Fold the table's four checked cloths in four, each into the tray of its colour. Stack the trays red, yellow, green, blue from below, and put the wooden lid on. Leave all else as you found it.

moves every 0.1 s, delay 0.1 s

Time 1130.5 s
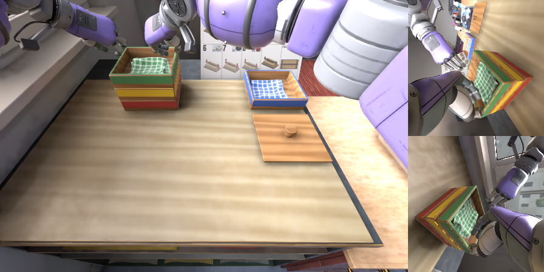C550 R477560383517571568402511514019t516530624i523564626m507563625r490540566e548522301 L433560384483571569402485490018t515470624i524437625m506437625r490460566e398528281 E500550

hold
B500495500
B499487500
B499478500
B499474500
B499475500
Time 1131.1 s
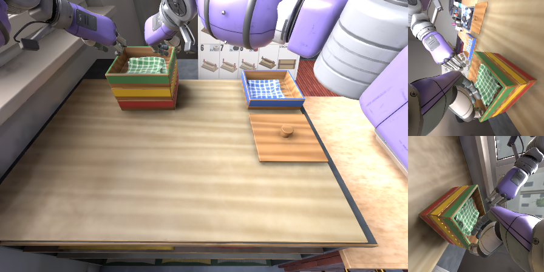C550 R477560383518571568402511514019t516530624i523564626m507563625r490540566e548522301 L433560384483571569402486490018t515470624i524437625m506437625r490460566e399528281 E500550

B499482500
B499492500
hold
hold
hold
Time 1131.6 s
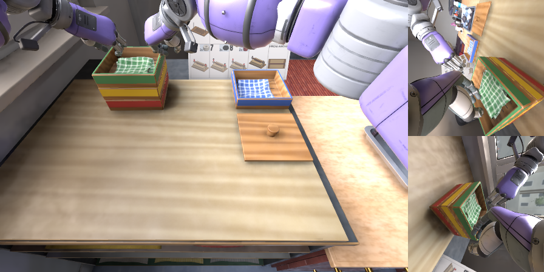C550 R477560383517571568402510514019t516530624i523564626m507563625r490540566e548522301 L433559384482571569402485490018t515470624i524437625m506437625r490460566e398528281 E500550

hold
hold
hold
R509500499i500501500m500501500 L509500499t500501500i500499500m500499500
R520499499 L520499499
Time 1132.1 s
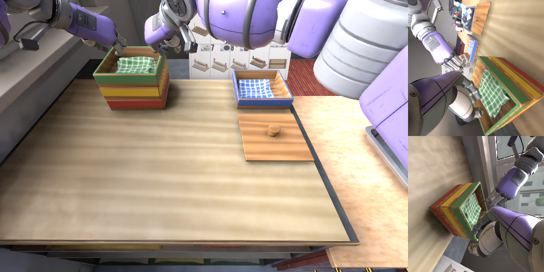C550 R477560383517571568402511514019t516530624i523564626m507563625r490540566e548522301 L433559384483571569402486490018t515470624i524437625m506437625r490460566e398528281 E500550

R533498498 L533498498
R540498498 L540498498
R544499498500500499500 L543499498501500499500
R543499498e538498492 L543499498e512494509
R543499498e535497491 L543500498
